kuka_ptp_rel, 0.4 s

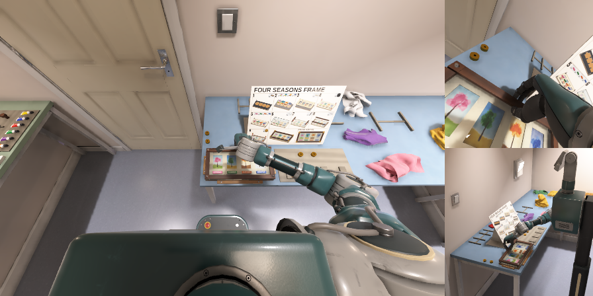R joints 28 39 -65 111 6 -71 67, 468 -81 830, 1 -2 -100, 100 1 1, 15, tips 15 30 125, 23 60 126, 6 60 125, -10 43 56, -22 41 51. Torso joints 793. Base. Head 0 62. Camera 117 -3 1495, 47 0 -88, 0 -100 0

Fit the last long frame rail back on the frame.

PTP_REL {A1 -0.34, A2 0.51, A3 0.45, A4 0.72, A5 0.32, A6 0.09, A7 0.56}
GRIP(0.5)
